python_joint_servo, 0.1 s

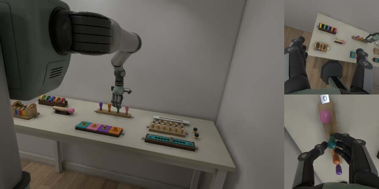R joints 90 15 -126 56 -58 19 -30, 659 -196 78, 1 0 -100, -97 23 -1, 19, tips 0 -18 144, 23 14 146, 0 19 147, -23 15 146. L joints 45 122 -27 140 -46 15 -127, 432 384 439, 62 -18 -77, 2 -97 25, 126, tips 0 76 145, 23 -74 147, 0 -74 147, -23 -74 147. Torso joints 812. Base. Camera -411 -427 520, 95 6 -30, 9 -99 9
right.servo_j([1.579, 0.263, -2.202, 0.980, -1.019, 0.334, -0.529])
right.gripper.move(0.019)
right.move_thumb(0.000, -0.018, 0.144)
right.move_index(0.023, 0.014, 0.146)
right.move_middle(0.000, 0.019, 0.147)
right.move_ring(-0.023, 0.015, 0.146)
left.servo_j([0.787, 2.135, -0.475, 2.436, -0.805, 0.259, -2.208])
left.gripper.move(0.126)
left.move_thumb(0.000, 0.076, 0.145)
left.move_index(0.023, -0.074, 0.147)
left.move_middle(0.000, -0.074, 0.147)
left.move_ring(-0.023, -0.074, 0.147)
torso.move(0.812)
base.move(0.000, 0.000, 0.000)

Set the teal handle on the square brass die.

right.servo_j([1.592, 0.271, -2.197, 0.998, -1.028, 0.332, -0.525])
right.gripper.move(0.004)
right.move_thumb(0.000, -0.013, 0.143)
right.move_index(0.023, 0.013, 0.146)
right.move_middle(0.000, 0.012, 0.145)
right.move_ring(-0.023, 0.013, 0.145)
